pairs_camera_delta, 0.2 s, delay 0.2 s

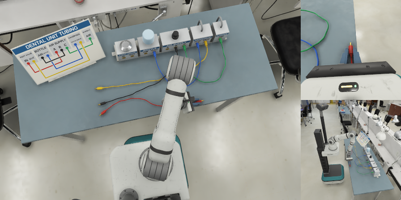R 268 9 1381, 76 -4 65, 24 95 -22, 13. Base. Camera 1367, 0 -22 -98

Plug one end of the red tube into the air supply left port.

position x=-2 y=-7 z=-16 rotation rx=+0.0 ry=-0.1 rz=-0.5 grip=-13
